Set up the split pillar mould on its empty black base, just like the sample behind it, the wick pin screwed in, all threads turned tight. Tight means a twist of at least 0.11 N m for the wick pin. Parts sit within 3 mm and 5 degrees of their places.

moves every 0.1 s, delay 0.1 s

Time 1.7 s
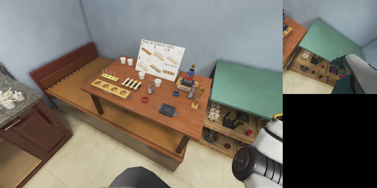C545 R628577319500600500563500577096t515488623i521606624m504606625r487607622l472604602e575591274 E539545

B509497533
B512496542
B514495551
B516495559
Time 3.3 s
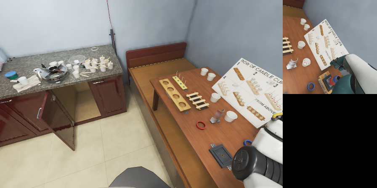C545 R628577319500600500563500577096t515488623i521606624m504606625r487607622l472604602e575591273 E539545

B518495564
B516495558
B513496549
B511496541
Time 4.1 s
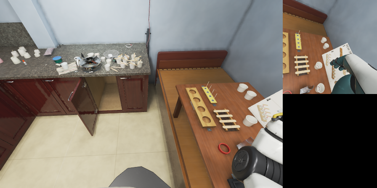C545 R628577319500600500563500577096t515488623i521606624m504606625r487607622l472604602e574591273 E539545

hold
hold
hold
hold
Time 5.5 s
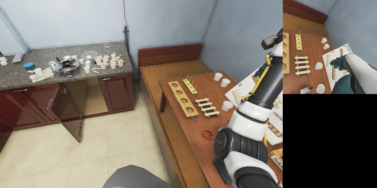C546 R598577353500600500538500592096t515488623i521606624m504606625r487607622l472604602e560591294 E522547

E338513
E337513
E346512
E364510
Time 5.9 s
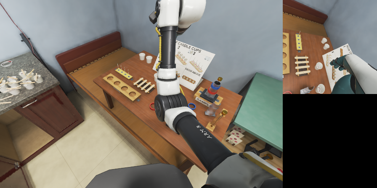C550 R503576389500600500473500596096t515488623i521606624m504606625r487607622l472604602e511590319 E484550

E390508
E423506
hold
hold
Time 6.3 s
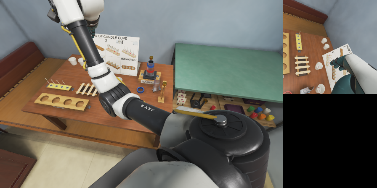C552 R435576376500600500433500575096t515488623i521606624m504606625r487607622l472604602e473589316 E458552

hold
hold
hold
hold
hold
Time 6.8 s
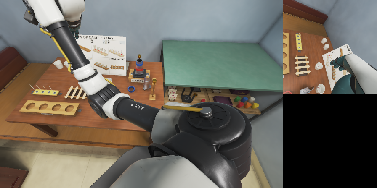C552 R430576373500600500430500572096t515488623i521606624m504606625r487607622l472604602e469589315 E455552

hold
Ri498500500m500487500r500495501
Ri496500500m500461491r500472499l501485506
Ri495500500m501443468r501440477l505454502
Rm502453453r502441452l507437478
Ri498500500m502476459r505465447l506452454
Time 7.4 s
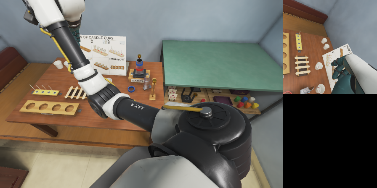C552 R430576373500600500430500572074t515488623i516605624m505549596r488548600l474558604e469589315 E455552

Rr503492467l504480457
Rr500499491
Rr500500498l501500496
R500502499500502500500t500509501i499491501r499500498l501501497
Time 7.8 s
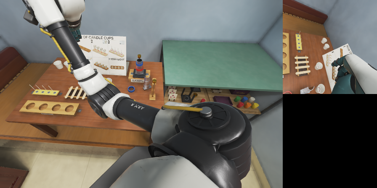C552 R430576373500600500430500572072t515488623i516605624m506543575r490539569l478538562e469589315 E455552

R500512502500506500500t500512501i500489501
R500525506500511500500t500513501i500487501l500501498
R499540510500516500500t500512500i500487500
R499550513500521500500t500509500i500493500
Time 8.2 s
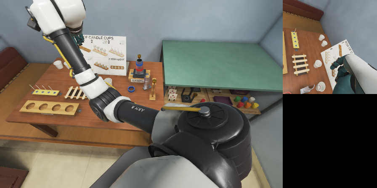C552 R430585376500600499441501581049t515502624i515590625m506543574r490540566l479539560e471595312 E455552

R499556514501524500500i500494500m500500499r500500499l500500499
R500556515501524500500i500497500m500501500r500501500l501500500
R499556515501524500500t500503500i500496500l501500500
R499556515501524500500t500509500i500491500m500500498r500500498l500500499
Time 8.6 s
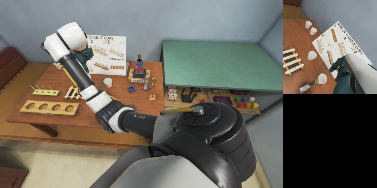C552 R430608382500600499470501595041t515508624i515584625m506544574r490540566l479539560e474604306 E455552

R499557514501525500500t500501500i500499500m500499500r500499500l499500500
R500556514501524500500t500501500r500500501l500500501
R500555515500524500500m500500501r500500501l500500501
R500550513500521500500
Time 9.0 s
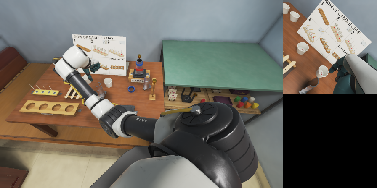C552 R429631389500600499503501600036t515511624i515582625m506543574r490540566l479539560e477607305 E455552

R499537510501517500500
R500524506501511500500
R500510502
hold
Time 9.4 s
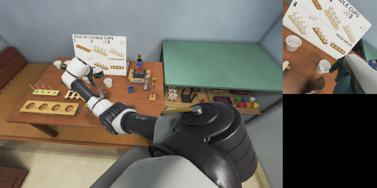C552 R429643392500600500520500598036t515511624i515582625m506543574r490540566l478539560e476605307 E455552

hold
hold
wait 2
R500497498
R499496498500501500500
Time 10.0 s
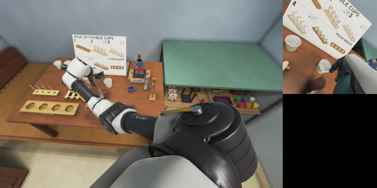C552 R429643392500600500520500598036t515511624i515582625m506543574r490540566l478539560e476605307 E455552

hold
hold
hold
R501505499
R501512500
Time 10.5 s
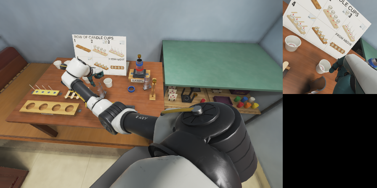C552 R429642392500600500521500598036t515511624i515582625m506543574r490540566l478539560e476605307 E455552

R501519500
R500520500501500500500
R500518499
R500513498
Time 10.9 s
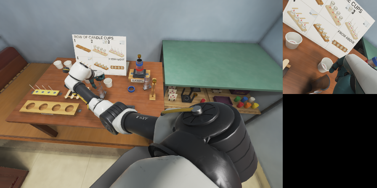C552 R429650392500600500520500598036t515511624i515582625m506543574r490540566l478539560e477606307 E455552

hold
R500501498
R500498499
hold
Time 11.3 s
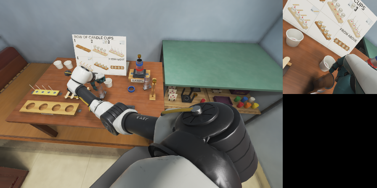C552 R429653392500600500520500598036t515511624i515582625m506543574r490540566l478539560e477606307 E455552

hold
Rt500505500i500495500
hold
Rt500505500i500495500
Rt500504500i500495500
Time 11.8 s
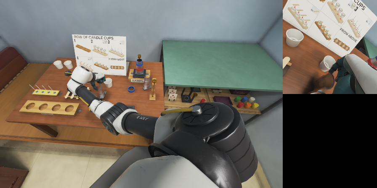C552 R429653392500600500520500598030t515516624i515578625m506543574r490540566l478539560e477606307 E455552

Rt500504500i500495500
Ri500495500
Rt500504500i500496500
Rt500504500i499500500
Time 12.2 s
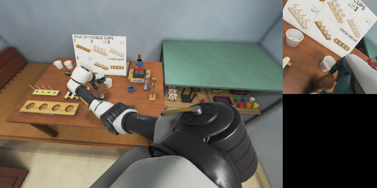C552 R429653392500600500521500598023t515520624i515573625m506543574r490540566l478539560e477606307 E455552

Rt500504500i500501500
Rt500504500
Rt500502499i501496499
Rt500506499i501491499m500500498r500501498l501500498
R500494499i500492499m500500497r500500497
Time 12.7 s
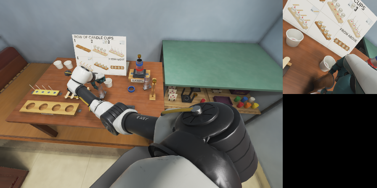C552 R429653392500600500520500598021t515522624i515573625m506543574r490540566l478539560e477606307 E455552

R500485499m500500497r500500497l501500497
R502476497500497500500t500508499m500500497r500500497
R507472493500493499500t501509498i501492499m500500497r500500497l501500497
R515476488501486499500t500510498i501491499m500500497r500500497
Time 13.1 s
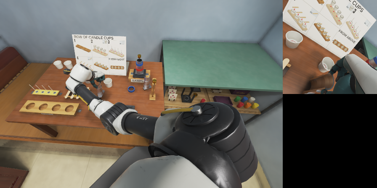C552 R430648392500600500518500598020t515523624i515572625m506543570r490540562l479539557e478608305 E455552

R523483483501478499500t501511498i502489498m500500497r500500497l500501498
R529489479501472498500t501512497i502487497m500500497r500501497l500500498
R531492477501469498500t501513497i502486497m500500497l500500498
R531493477502468499500t501515497i502485497m500500497r500501498l500501498
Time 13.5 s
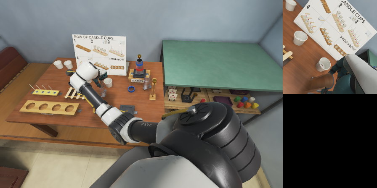C552 R439642385502600502487499599019t515523624i515571625m506544566r490540559l479540554e489620298 E455552

R532495477502468499500r500501498l500501498
R532496477502468499500m500501498
R532497477501468499500i501485496r499501499l500501499
R532499477501469499500
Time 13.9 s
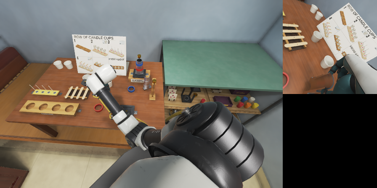C552 R451641377502600506446496584019t515524624i516571626m506544563r490541557l478541552e506629295 E455552

R532500477501468500500
R532502477502468500500t501515496r500501499
R532503477502468500500
R531505477501469500500
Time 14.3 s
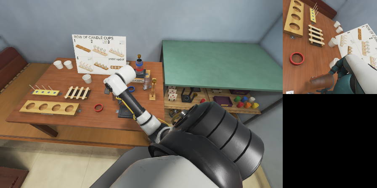C552 R464642368500600509415495553019t515523624i515571625m506545563r490542556l478541551e533630298 E455552

R531506478501469501500
R528505480500473501500
R521503485500479501500
R512501491499487501500
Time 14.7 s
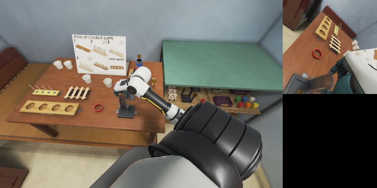C552 R475645360496599510401494516019t515523624i515571625m506545563r490543556l478541551e562619305 E455552

R504500496
hold
hold
hold
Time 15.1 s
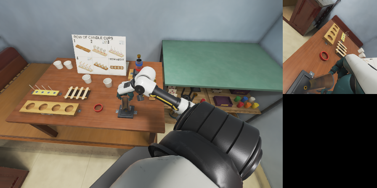C552 R477645358494599509401493508019t515523624i515571625m506545563r490543556l478541551e566616307 E455552

hold
hold
R499499500
R499499501
hold
